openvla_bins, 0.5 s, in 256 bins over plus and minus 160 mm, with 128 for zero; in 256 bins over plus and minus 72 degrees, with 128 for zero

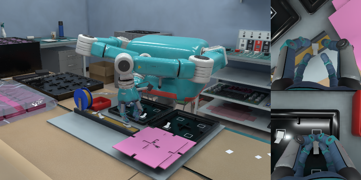R -34 59 1155, -36 92 -13, -18 7 98, 11, tips 0 -7 123, 6 0 123, 0 17 124, -18 0 123. L -17 104 952, 11 93 34, 84 10 -53, 36, tips 0 24 123, 24 0 123, 0 -25 123, -25 0 123. Base. Camera 1219, 2 -95 -31

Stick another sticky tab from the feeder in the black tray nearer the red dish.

128 128 128 128 128 128 0 128 127 128 129 128 128 128 128 128 128 128 128 126 128 127 128 127 127 73 128 128 128 128 128 128 128 128 128 128 128 128 128 128 128
